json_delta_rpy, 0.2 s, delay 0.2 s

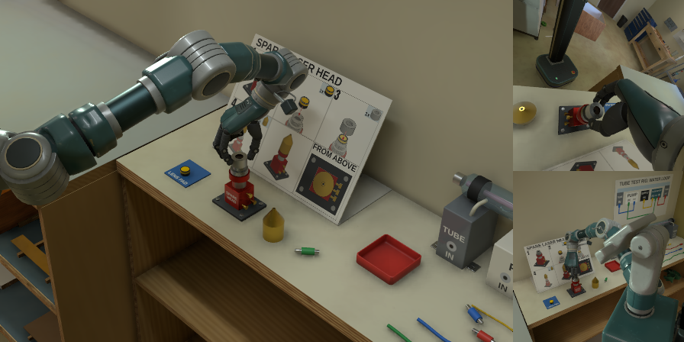R 515 -405 135, 1 0 -100, -44 90 -1, 32, tips 15 23 124, 24 71 125, 6 70 125, -10 43 56, -22 42 51. Base. Camera -966 -790 1222, 78 18 -59, 24 -97 1

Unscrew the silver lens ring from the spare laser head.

{"arm": {"position": {"x": -0.5, "y": 0.3, "z": -0.1}, "rotation": {"roll": 0.4, "pitch": 0.2, "yaw": -24.1}, "grip": 0.49, "thumb": {"thumb_x": 0.0, "thumb_y": -2.7, "thumb_z": 0.0}, "index": {"index_x": -0.2, "index_y": 4.4, "index_z": 0.0}, "middle": {"middle_x": 0.0, "middle_y": 3.2, "middle_z": 0.0}, "ring": {"ring_x": 0.1, "ring_y": -2.3, "ring_z": 3.8}, "little": {"little_x": 0.6, "little_y": -2.6, "little_z": 4.1}}, "base": {"forward": 0.0, "left": -0.1, "turn_left": 0.0}}
